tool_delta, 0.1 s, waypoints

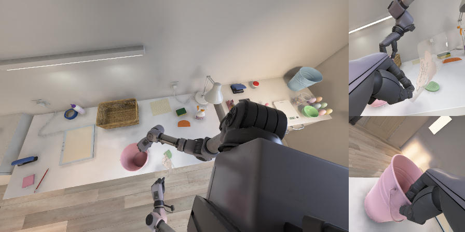R -223 907 147, -28 96 0, -66 -19 -72, 0, tips 16 39 124, 21 52 125, 5 52 125, -11 53 122, -31 61 109. L -80 942 -60, 17 81 57, 39 48 -79, 0, tips 12 -42 124, 21 -49 125, 5 -45 63, -12 -43 55, -28 -40 51. Base. Camera 1819, 0 91 42, 100 0 0

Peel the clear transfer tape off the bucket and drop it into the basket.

R499500500500500501501t505529486i498481490m500495498r500494497l500499500 L522503492500501501501t505484494i499515493m500500500r500500500l500500500 B500500500
